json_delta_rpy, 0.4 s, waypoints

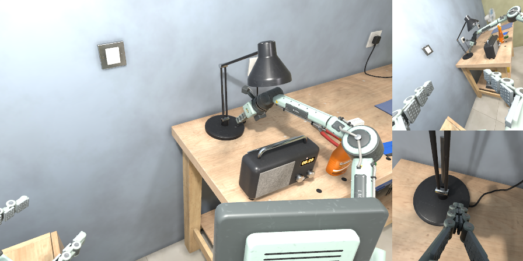R 791 -397 57, 62 2 -78, 3 -100 0, 0. L 383 309 313, 65 -73 -22, -76 -60 -26, 116. Camera -31 239 767, 71 -37 -60, -46 -89 1

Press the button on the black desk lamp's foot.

{"right": {"position": {"x": 5.3, "y": 0.2, "z": -16.1}, "rotation": {"roll": -0.3, "pitch": -0.4, "yaw": 0.0}}, "left": {"position": {"x": -0.1, "y": 0.2, "z": 0.0}}}
